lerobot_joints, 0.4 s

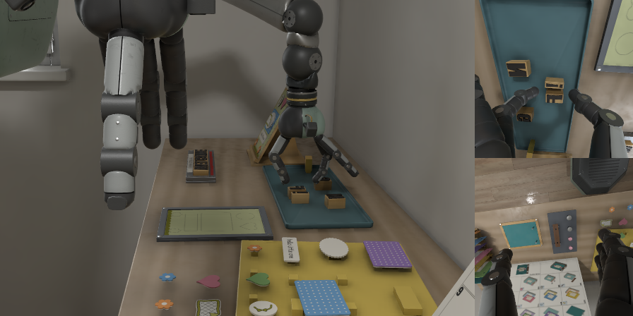R joints 6 124 -10 121 -68 27 32, 366 -482 291, 0 0 -100, 0 100 0, 126, tips 0 -75 145, 23 74 147, 0 74 147, -23 74 147. L joints 89 32 -108 85 -71 -1 144, 579 203 62, 3 1 -100, -100 -2 -3, 45, tips 0 32 145, 23 -103 129, 0 -31 146, -23 -102 129. Torso joints 783. Base. Camera 434 -887 398, 1 96 -26, 100 -1 1
{"right_j1.pos": 5.6, "right_j2.pos": 124.3, "right_j3.pos": -9.5, "right_j4.pos": 121.3, "right_j5.pos": -68.4, "right_j6.pos": 27.3, "right_j7.pos": 32.0, "right_grip.pos": 100, "right_thumb_x.pos": 0.0, "right_thumb_y.pos": -75.3, "right_thumb_z.pos": 145.1, "right_index_x.pos": 23.0, "right_index_y.pos": 73.6, "right_index_z.pos": 146.7, "right_middle_x.pos": 0.0, "right_middle_y.pos": 73.6, "right_middle_z.pos": 146.7, "right_ring_x.pos": -23.0, "right_ring_y.pos": 73.6, "right_ring_z.pos": 146.7, "left_j1.pos": 88.8, "left_j2.pos": 32.1, "left_j3.pos": -107.5, "left_j4.pos": 84.6, "left_j5.pos": -71.0, "left_j6.pos": -1.0, "left_j7.pos": 144.0, "left_grip.pos": 36, "left_thumb_x.pos": 0.0, "left_thumb_y.pos": 32.1, "left_thumb_z.pos": 144.5, "left_index_x.pos": 23.0, "left_index_y.pos": -103.1, "left_index_z.pos": 128.6, "left_middle_x.pos": 0.0, "left_middle_y.pos": -30.6, "left_middle_z.pos": 146.5, "left_ring_x.pos": -23.0, "left_ring_y.pos": -102.3, "left_ring_z.pos": 129.4, "t1.pos": 783.1, "forward.pos": 0.0, "left.pos": 0.0, "turn_left.pos": 0.0}

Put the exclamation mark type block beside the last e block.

{"right_j1.pos": 5.7, "right_j2.pos": 124.4, "right_j3.pos": -9.5, "right_j4.pos": 121.3, "right_j5.pos": -68.5, "right_j6.pos": 27.4, "right_j7.pos": 32.0, "right_grip.pos": 100, "right_thumb_x.pos": 0.0, "right_thumb_y.pos": -75.3, "right_thumb_z.pos": 145.1, "right_index_x.pos": 23.0, "right_index_y.pos": 73.6, "right_index_z.pos": 146.8, "right_middle_x.pos": 0.0, "right_middle_y.pos": 73.6, "right_middle_z.pos": 146.8, "right_ring_x.pos": -23.0, "right_ring_y.pos": 73.6, "right_ring_z.pos": 146.8, "left_j1.pos": 88.0, "left_j2.pos": 31.8, "left_j3.pos": -108.5, "left_j4.pos": 83.7, "left_j5.pos": -69.6, "left_j6.pos": -1.3, "left_j7.pos": 143.8, "left_grip.pos": 36, "left_thumb_x.pos": 0.0, "left_thumb_y.pos": 31.5, "left_thumb_z.pos": 144.5, "left_index_x.pos": 23.0, "left_index_y.pos": -103.1, "left_index_z.pos": 128.5, "left_middle_x.pos": 0.0, "left_middle_y.pos": -30.4, "left_middle_z.pos": 146.5, "left_ring_x.pos": -23.0, "left_ring_y.pos": -102.6, "left_ring_z.pos": 129.8, "t1.pos": 782.3, "forward.pos": 0.0, "left.pos": 0.1, "turn_left.pos": 0.0}
